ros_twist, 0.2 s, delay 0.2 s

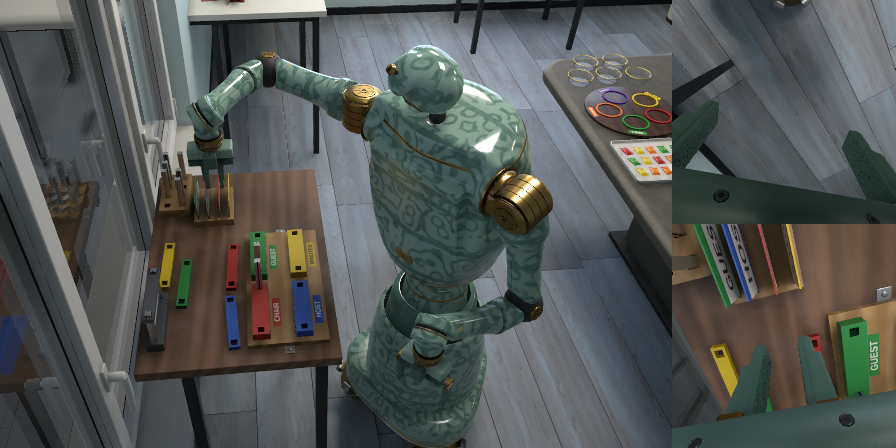R 421 -438 949, 0 0 -100, -82 57 0, 25. L 317 234 685, 0 0 -100, -18 98 0, 110. Base. Camera 1097 775 2029, -50 -55 -67, -75 66 2

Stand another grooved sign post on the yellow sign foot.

right_twist: {linear: {x: -0.031, y: -0.223, z: 0.001}, angular: {x: 0.00, y: 0.00, z: 0.00}}
right_gripper: {position: 0.025}
left_twist: {linear: {x: 0.000, y: 0.000, z: 0.000}, angular: {x: 0.00, y: 0.00, z: 0.00}}
left_gripper: {position: 0.110}
cmd_vel: {linear: {x: 0.000, y: 0.000}, angular: {z: 0.00}}
